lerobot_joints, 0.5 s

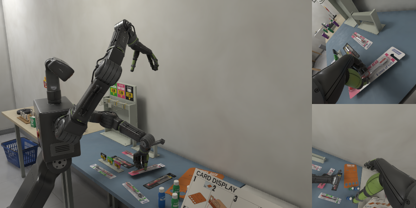R joints 150 24 -99 71 110 -98 46, 440 -121 651, 0 0 -100, 100 0 0, 96, tips 15 -12 123, 21 106 124, 4 106 125, -13 107 122, -28 104 102. L joints 70 -3 -95 58 61 -106 153, 495 22 39, -1 -8 -100, -1 -100 8, 16, tips 16 -31 125, 21 -63 125, 4 -61 126, -13 -58 122, -27 -58 109. Torso joints 446. Base. Camera -167 -1473 863, 43 86 -26, 89 -45 -1
{"right_j1.pos": 150.3, "right_j2.pos": 24.0, "right_j3.pos": -98.9, "right_j4.pos": 70.5, "right_j5.pos": 109.8, "right_j6.pos": -97.9, "right_j7.pos": 46.4, "right_grip.pos": 100, "right_thumb_x.pos": 14.9, "right_thumb_y.pos": -12.0, "right_thumb_z.pos": 123.1, "right_index_x.pos": 21.1, "right_index_y.pos": 105.6, "right_index_z.pos": 124.2, "right_middle_x.pos": 3.9, "right_middle_y.pos": 106.3, "right_middle_z.pos": 125.3, "right_ring_x.pos": -12.6, "right_ring_y.pos": 106.7, "right_ring_z.pos": 121.6, "right_little_x.pos": -28.2, "right_little_y.pos": 104.3, "right_little_z.pos": 102.2, "left_j1.pos": 70.3, "left_j2.pos": -3.4, "left_j3.pos": -95.1, "left_j4.pos": 57.7, "left_j5.pos": 61.0, "left_j6.pos": -105.8, "left_j7.pos": 152.9, "left_grip.pos": 17, "left_thumb_x.pos": 15.7, "left_thumb_y.pos": -30.6, "left_thumb_z.pos": 124.8, "left_index_x.pos": 21.1, "left_index_y.pos": -62.6, "left_index_z.pos": 125.4, "left_middle_x.pos": 3.6, "left_middle_y.pos": -60.8, "left_middle_z.pos": 125.9, "left_ring_x.pos": -13.0, "left_ring_y.pos": -58.1, "left_ring_z.pos": 121.9, "left_little_x.pos": -27.4, "left_little_y.pos": -57.7, "left_little_z.pos": 109.2, "t1.pos": 446.3, "forward.pos": 0.0, "left.pos": 0.0, "turn_left.pos": 0.0}

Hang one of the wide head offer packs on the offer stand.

{"right_j1.pos": 150.4, "right_j2.pos": 24.0, "right_j3.pos": -98.9, "right_j4.pos": 70.6, "right_j5.pos": 109.8, "right_j6.pos": -97.9, "right_j7.pos": 46.4, "right_grip.pos": 100, "right_thumb_x.pos": 14.9, "right_thumb_y.pos": -12.0, "right_thumb_z.pos": 123.1, "right_index_x.pos": 21.1, "right_index_y.pos": 105.6, "right_index_z.pos": 124.3, "right_middle_x.pos": 3.9, "right_middle_y.pos": 106.3, "right_middle_z.pos": 125.3, "right_ring_x.pos": -12.6, "right_ring_y.pos": 106.7, "right_ring_z.pos": 121.6, "right_little_x.pos": -28.2, "right_little_y.pos": 104.3, "right_little_z.pos": 102.2, "left_j1.pos": 69.8, "left_j2.pos": 9.7, "left_j3.pos": -82.5, "left_j4.pos": 68.5, "left_j5.pos": 67.0, "left_j6.pos": -91.6, "left_j7.pos": 140.0, "left_grip.pos": 2, "left_thumb_x.pos": 14.5, "left_thumb_y.pos": -34.4, "left_thumb_z.pos": 123.8, "left_index_x.pos": 21.1, "left_index_y.pos": -59.8, "left_index_z.pos": 124.5, "left_middle_x.pos": 4.6, "left_middle_y.pos": -59.8, "left_middle_z.pos": 124.9, "left_ring_x.pos": -12.9, "left_ring_y.pos": -56.5, "left_ring_z.pos": 121.3, "left_little_x.pos": -27.4, "left_little_y.pos": -58.4, "left_little_z.pos": 109.3, "t1.pos": 446.3, "forward.pos": 0.0, "left.pos": -0.2, "turn_left.pos": 0.0}
